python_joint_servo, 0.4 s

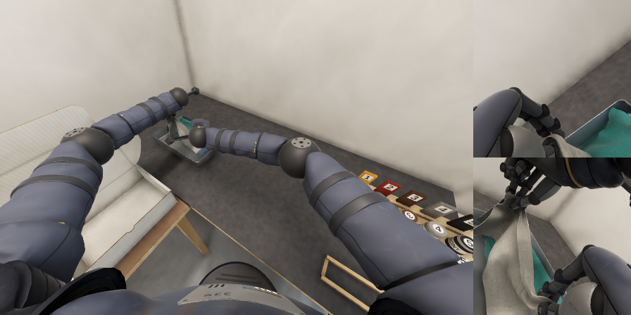R joints 77 -15 -100 52 -157 51 -99, 654 226 945, 36 12 -93, 88 29 38, 0, tips 16 36 125, 24 50 126, 8 50 126, -10 43 56, -22 42 51. L joints 77 31 -81 57 27 -81 89, 738 383 975, 14 22 -97, -53 -81 -26, 0, tips 14 -41 122, 23 -53 124, 6 -55 123, -10 -43 56, -22 -42 51. Torso joints 730. Base. Head 5 50. Camera 127 7 1437, 64 6 -77, 9 -100 0
right.servo_j([1.341, -0.270, -1.738, 0.916, -2.733, 0.885, -1.736])
right.gripper.move(0.000)
right.move_thumb(0.016, 0.036, 0.125)
right.move_index(0.024, 0.050, 0.126)
right.move_middle(0.008, 0.050, 0.126)
right.move_ring(-0.010, 0.043, 0.056)
right.move_little(-0.022, 0.042, 0.051)
left.servo_j([1.336, 0.541, -1.412, 0.991, 0.469, -1.415, 1.549])
left.gripper.move(0.000)
left.move_thumb(0.014, -0.041, 0.122)
left.move_index(0.023, -0.053, 0.124)
left.move_middle(0.006, -0.055, 0.123)
left.move_ring(-0.010, -0.043, 0.056)
left.move_little(-0.022, -0.042, 0.051)
torso.move(0.730)
base.move(0.000, 0.000, 0.000)
head.move(0.086, 0.871)

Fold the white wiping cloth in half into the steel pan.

right.servo_j([1.335, -0.280, -1.748, 0.886, -2.765, 0.847, -1.722])
right.move_thumb(0.017, 0.059, 0.116)
right.move_index(0.020, 0.037, 0.121)
right.move_middle(0.005, 0.040, 0.120)
right.move_little(-0.021, 0.042, 0.051)
left.servo_j([1.324, 0.558, -1.444, 1.023, 0.390, -1.383, 1.584])
left.move_thumb(0.017, -0.053, 0.117)
left.move_index(0.022, -0.048, 0.122)
left.move_middle(0.006, -0.049, 0.121)
head.move(0.088, 0.872)
